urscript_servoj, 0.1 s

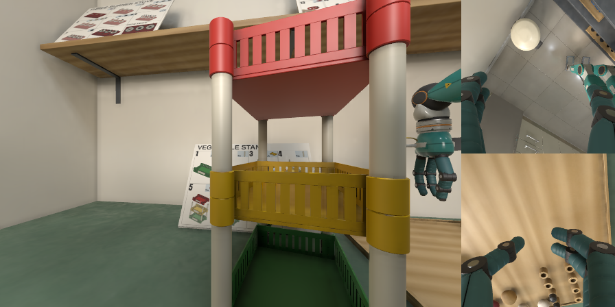R joints 113 107 -120 67 -67 81 -150, 345 -690 994, -2 0 -100, 58 -82 -1, 35, tips 0 -27 145, 12 25 146, -12 25 146. L joints 99 134 -74 115 -66 101 -84, 234 522 1116, 0 0 -100, 0 -100 0, 126, tips 0 75 145, 12 -74 147, -12 -74 147. Torso joints 467. Base. Head -27 0. Camera 187 -41 1089, 89 -45 0, -45 -89 0
servoj([1.9809, 1.8706, -2.0910, 1.1619, -1.1695, 1.4132, -2.6134]) # right
rq_move(185) # right
set_thumb([0.000, -0.027, 0.145]) # right
set_index([0.012, 0.025, 0.146]) # right
set_middle([-0.012, 0.025, 0.146]) # right
servoj([1.7327, 2.3421, -1.2847, 2.0091, -1.1470, 1.7604, -1.4644]) # left
rq_move(0) # left
set_thumb([0.000, 0.075, 0.145]) # left
set_index([0.012, -0.074, 0.147]) # left
set_middle([-0.012, -0.074, 0.147]) # left
set_torso([0.467])
set_base([0.000, 0.000, 0.0000])
set_head([-0.4717, 0.0001])

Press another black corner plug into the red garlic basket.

servoj([1.8748, 1.8181, -2.1331, 1.0453, -1.0603, 1.3279, -2.7311]) # right
rq_move(184) # right
set_base([0.000, 0.000, -0.0001])
